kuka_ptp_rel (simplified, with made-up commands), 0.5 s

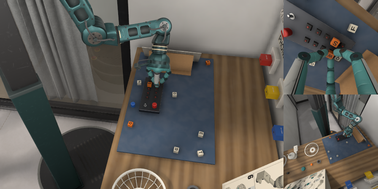R joints 17 10 80 -38 -106 -71, 377 -156 53, 0 0 -100, 65 76 0, 17, tips 0 -17 152, 15 8 152, -15 9 152. Torso joints 811. Base. Camera -122 -846 932, 34 57 -75, 85 -53 -1

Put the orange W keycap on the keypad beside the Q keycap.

PTP_REL {A1 -0.01, A2 0.15, A3 -1.38, A4 0.21, A5 0.97, A6 0.78}
GRIP(2.4)
